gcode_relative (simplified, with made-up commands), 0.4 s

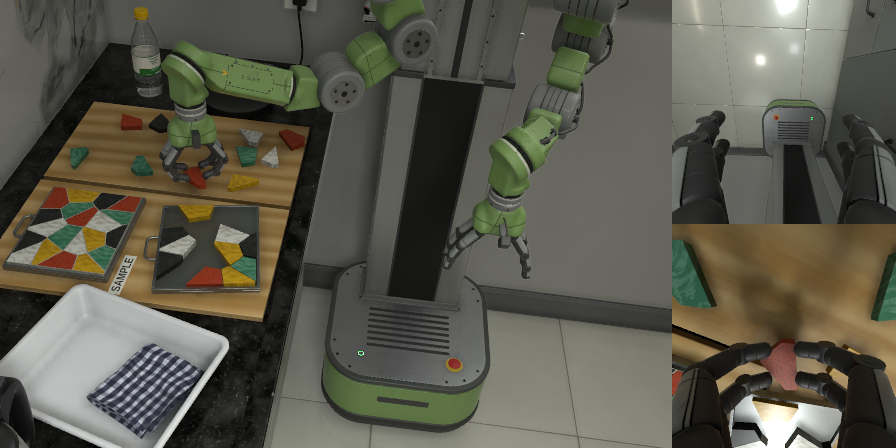R 243 -522 41, 0 -1 -100, -42 91 -1, 21, tips 18 -19 130, 18 18 131, -18 19 131, -18 -21 131. L 381 77 26, 0 0 -100, 0 -100 0, 126, tips 18 74 147, 18 -74 147, -18 -74 147, -18 74 147. Base. Camera 1406 -172 978, -75 -3 -66, -10 99 7

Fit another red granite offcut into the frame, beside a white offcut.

T1 G91 G1 X32.1 Y11.7 Z14.6 A0.0 B0.1 C24.4 S6.0
T1 M100 (thumb) 0.0 1.1 -0.6
T1 M100 (index) 0.0 -1.1 -0.1
T1 M100 (middle) 0.0 -1.0 -0.5
T1 M100 (ring) 0.0 1.2 -1.1
